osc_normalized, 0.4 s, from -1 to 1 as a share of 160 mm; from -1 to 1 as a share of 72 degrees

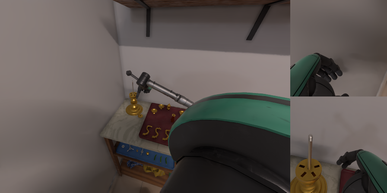R 509 -473 212, 34 7 -94, 29 -96 4, 82, tips 15 -2 124, 24 95 126, 6 95 126, -10 40 66, -22 40 59. L 267 230 -13, -3 4 -100, -100 5 3, 39, tips 15 -20 124, 21 -74 125, 4 -74 126, -12 -75 122, -28 -76 109. Base. Head -46 34. Camera 70 -64 603, 57 -59 -57, -72 -70 1

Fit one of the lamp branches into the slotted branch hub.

[-0.051, -0.003, 0.025, 0.000, 0.000, 0.000, -0.71, 0.000, 0.000, 0.000, 0.000, 0.000, 0.000, 0.000, 0.000, 0.000, 0.000, 0.000, 0.000, 0.005, -0.006, 0.006, 0.000, 0.000, 0.000, 0.000, 0.000, 0.000, 0.19, 0.000, 0.000, 0.000, 0.000, 0.000, 0.000, 0.000, 0.000, 0.000, 0.000, 0.000, 0.000, 0.000, 0.000, 0.000, 0.000, 0.000, 0.000, 0.000, 0.000]
